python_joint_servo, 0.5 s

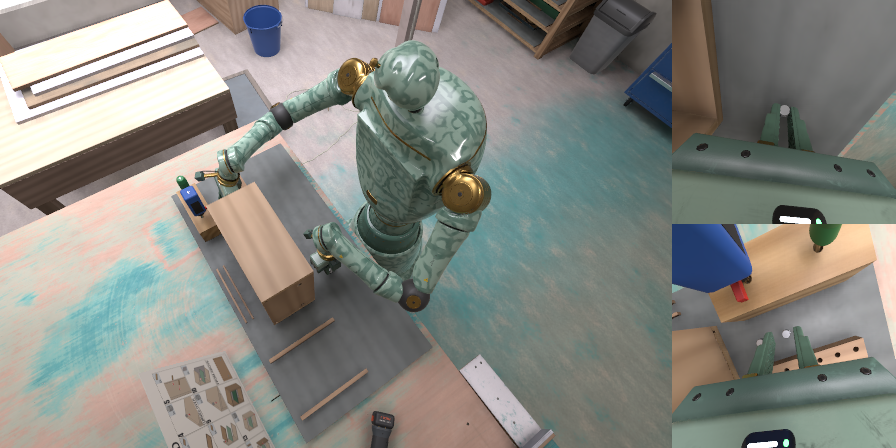R joints 49 33 -36 93 74 -114 76, 584 -272 80, 34 -5 -94, -13 -99 0, 27. L joints 51 25 -62 111 106 -145 37, 402 118 39, 2 11 -99, -100 0 -2, 12. Torso joints 312. Base. Camera 647 444 1183, -28 -35 -89, -83 56 4
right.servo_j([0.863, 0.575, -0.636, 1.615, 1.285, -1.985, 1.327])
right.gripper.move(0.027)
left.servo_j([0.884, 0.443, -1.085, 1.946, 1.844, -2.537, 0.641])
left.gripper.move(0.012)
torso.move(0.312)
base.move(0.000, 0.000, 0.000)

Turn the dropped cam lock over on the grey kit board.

right.servo_j([0.861, 0.575, -0.635, 1.615, 1.284, -1.982, 1.325])
left.servo_j([1.408, 0.168, -1.820, 1.635, 2.211, -2.511, 0.969])
left.gripper.move(0.000)
